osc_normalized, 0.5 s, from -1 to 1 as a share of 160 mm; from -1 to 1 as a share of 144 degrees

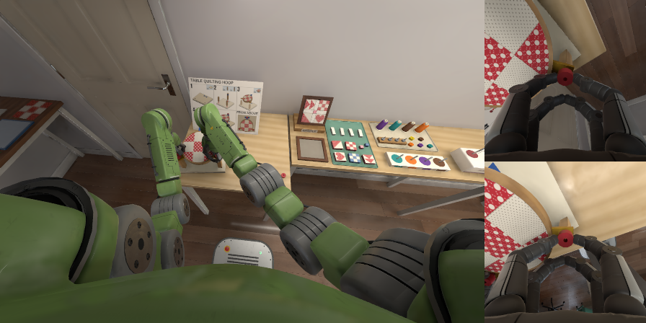R 501 178 990, -5 2 -100, -38 -93 0, 18, tips 19 -16 146, 18 18 146, -18 4 141, -18 -6 142. L 505 379 992, 12 14 -98, -79 62 -1, 18, tips 19 17 145, 18 -18 146, -18 -5 141, -18 4 141. Base. Camera 102 9 1652, 51 5 -86, 10 -99 0

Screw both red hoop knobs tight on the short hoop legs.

[0.092, 0.053, 0.008, 0.044, 0.027, -0.407, 0.95, 0.000, -0.021, 0.022, 0.006, 0.031, 0.032, 0.000, 0.034, 0.029, 0.000, -0.031, 0.022, 0.027, -0.098, 0.005, 0.010, -0.022, -0.402, 0.95, -0.004, 0.025, 0.020, 0.000, -0.032, 0.033, 0.000, -0.032, 0.028, 0.000, 0.025, 0.029, 0.000, 0.000, 0.000]
